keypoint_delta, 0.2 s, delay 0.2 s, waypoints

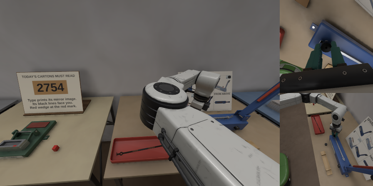R 305 404 379, 0 100 0, 69 0 72, 25. Base. Camera 509, 0 54 84, 100 0 0

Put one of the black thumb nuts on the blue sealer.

R499500499512501527488501474 B500501500
